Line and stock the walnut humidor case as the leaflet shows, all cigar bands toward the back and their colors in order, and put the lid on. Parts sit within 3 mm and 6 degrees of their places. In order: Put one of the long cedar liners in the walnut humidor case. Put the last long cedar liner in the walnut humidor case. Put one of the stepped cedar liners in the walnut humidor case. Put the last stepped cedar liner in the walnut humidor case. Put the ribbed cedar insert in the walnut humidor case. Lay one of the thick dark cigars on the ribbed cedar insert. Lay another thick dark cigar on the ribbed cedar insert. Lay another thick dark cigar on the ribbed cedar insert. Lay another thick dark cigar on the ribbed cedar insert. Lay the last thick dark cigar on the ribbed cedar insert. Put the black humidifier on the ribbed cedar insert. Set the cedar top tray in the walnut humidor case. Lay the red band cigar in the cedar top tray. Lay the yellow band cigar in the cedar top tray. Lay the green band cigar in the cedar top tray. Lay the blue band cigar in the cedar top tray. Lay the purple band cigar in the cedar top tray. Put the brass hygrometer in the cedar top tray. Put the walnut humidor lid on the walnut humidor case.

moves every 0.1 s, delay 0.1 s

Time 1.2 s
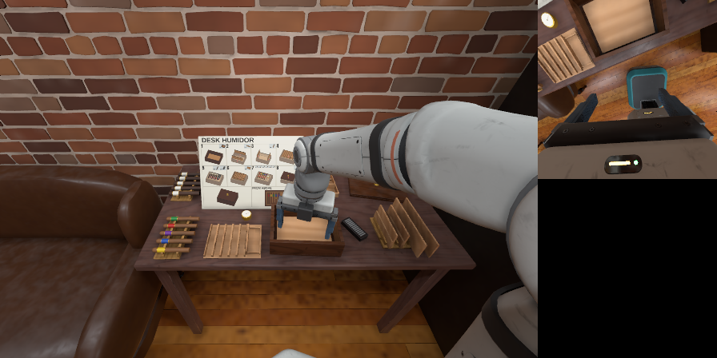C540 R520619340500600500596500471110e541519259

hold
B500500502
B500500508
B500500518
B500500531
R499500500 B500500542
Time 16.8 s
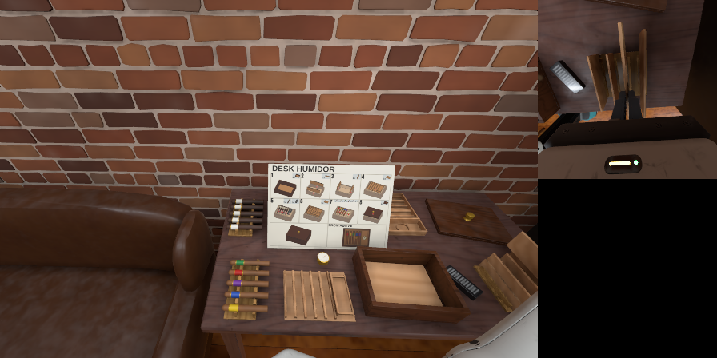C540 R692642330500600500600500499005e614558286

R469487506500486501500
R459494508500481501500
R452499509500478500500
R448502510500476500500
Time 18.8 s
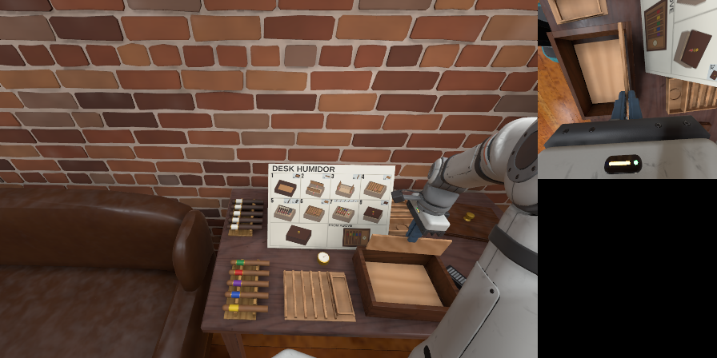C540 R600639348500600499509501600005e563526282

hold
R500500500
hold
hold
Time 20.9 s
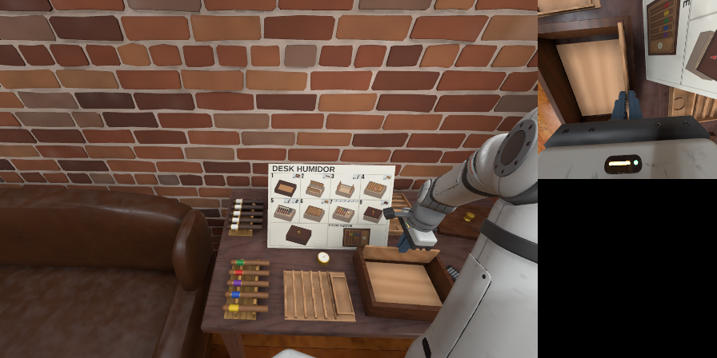C540 R599654349501600505508495600005e567529288

R500508501
R500507501
R500506501499500500500
R500504501498500500500
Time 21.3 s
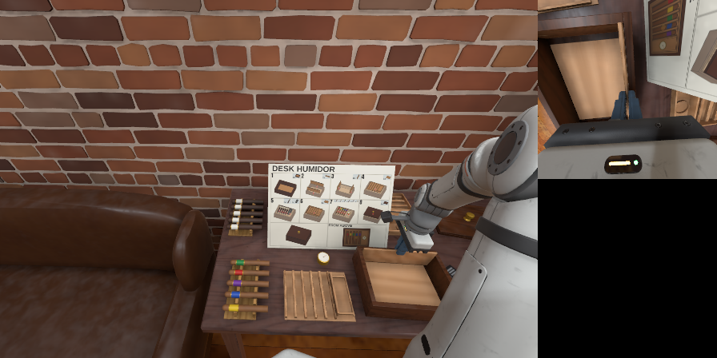C540 R599657349501600504508496600005e568530290

R500504501498500500500
hold
hold
hold
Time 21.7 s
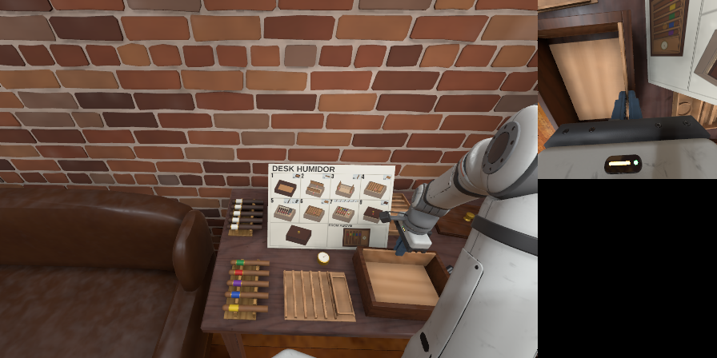C540 R599659349501600502508498600005e568532292

R501500500500500500510
R501500500500500500509
hold
hold
hold
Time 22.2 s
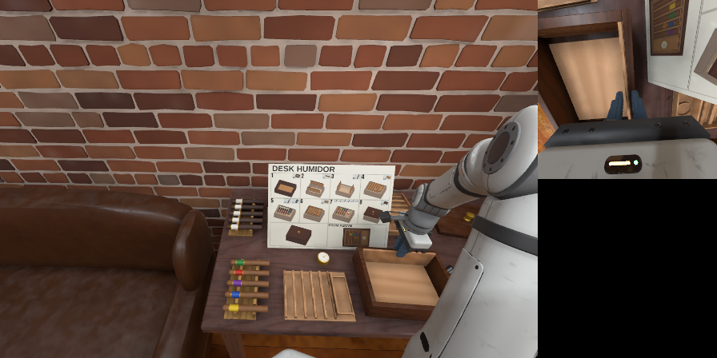C540 R599659349501600502508498600014e569532292

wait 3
R500489500
R503478499500501500500
R510477497500505500500
R520483495500509501508
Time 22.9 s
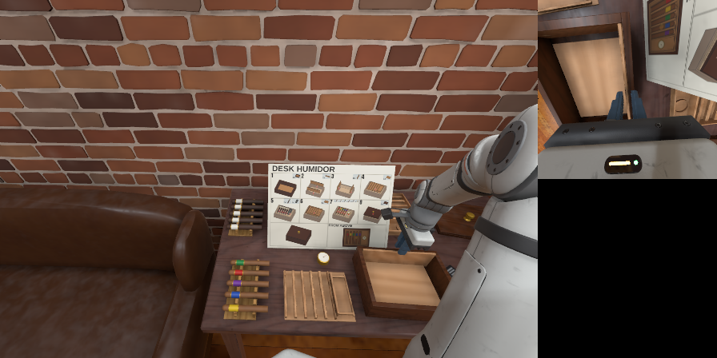C540 R600654349501600502508498600014e567530290

R533489493499514501500
R544492490499518500500
R550494489500521500500
R552494488500523500500
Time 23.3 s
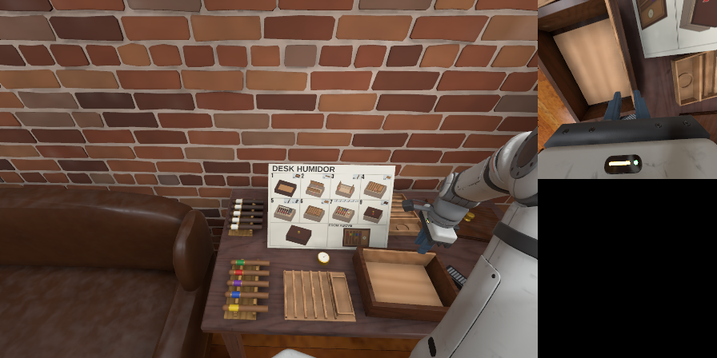C540 R613648346500600501528499596022e572530287

R552493488500523500500
R552494488500522500500
R552494488499522499500
R553494488499523499500
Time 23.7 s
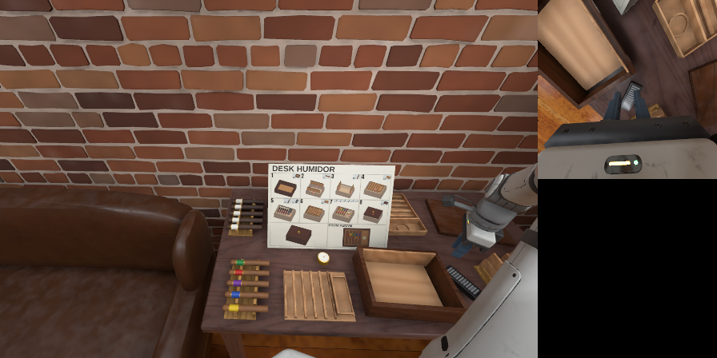C540 R636646341500600501558499581022e582534286

R552494488500523500500
R552494488500522500500
R552493488500522500500
R552493488499523499500
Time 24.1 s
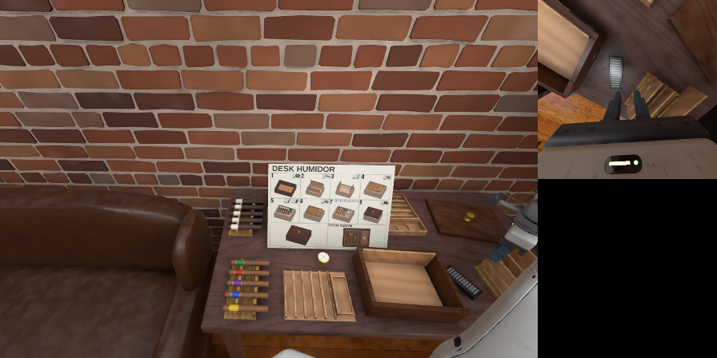C540 R659643336500600501582500557022e594540286

R553494488499523499500
R552494488500522500500
R551494488500522500500
R547495489500520499500
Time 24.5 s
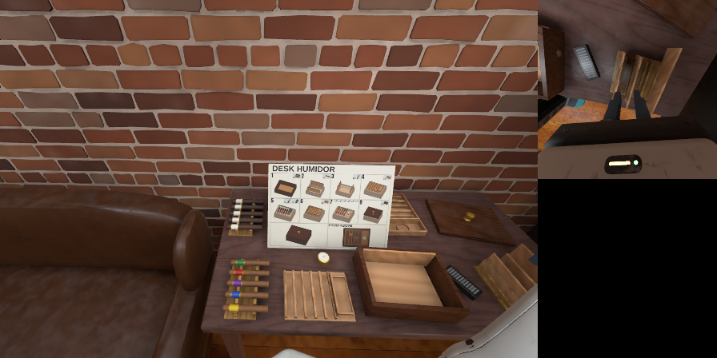C540 R682640331500600500597500526022e607550285

R537496492500516499500
R526497494500512500500
R516498496500507500500
R509499498500503499500
